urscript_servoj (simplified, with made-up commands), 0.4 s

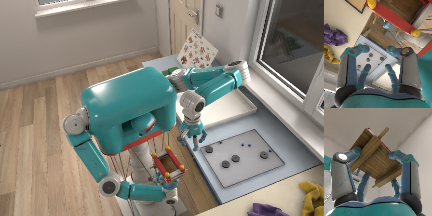R joints 43 1 -65 58 39 104 118, 384 0 303, -1 0 100, 100 0 1, 93, tips 0 -53 123, 39 0 123, 0 53 123, -41 0 124. L joints 111 53 -74 106 -63 94 -29, 381 119 401, 2 0 -100, -30 -95 -1, 54, tips 0 34 123, 34 0 124, 0 -34 123, -34 0 123. Torso joints 473. Base. Camera 919 -254 1203, -66 31 -68, 48 88 -6
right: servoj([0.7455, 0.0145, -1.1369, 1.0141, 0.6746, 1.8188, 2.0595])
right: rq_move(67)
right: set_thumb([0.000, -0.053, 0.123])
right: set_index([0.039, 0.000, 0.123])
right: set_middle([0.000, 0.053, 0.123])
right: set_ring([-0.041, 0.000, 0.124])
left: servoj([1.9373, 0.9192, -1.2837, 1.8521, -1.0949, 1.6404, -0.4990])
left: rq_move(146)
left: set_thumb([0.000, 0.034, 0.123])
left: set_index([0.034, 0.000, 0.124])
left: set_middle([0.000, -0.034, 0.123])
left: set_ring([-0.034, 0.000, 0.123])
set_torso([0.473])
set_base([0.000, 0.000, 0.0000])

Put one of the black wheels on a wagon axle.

right: servoj([0.7453, 0.0156, -1.1366, 1.0180, 0.6748, 1.8166, 2.0580])
right: rq_move(96)
right: set_thumb([0.000, -0.012, 0.112])
right: set_index([-0.010, 0.000, 0.094])
right: set_middle([0.000, -0.002, 0.103])
right: set_ring([0.008, 0.000, 0.096])
left: servoj([1.8312, 1.2109, -1.3931, 2.0975, -1.1666, 1.5265, -0.2240])
left: rq_move(145)
left: set_index([0.034, 0.000, 0.123])
set_base([0.000, 0.000, -0.0002])
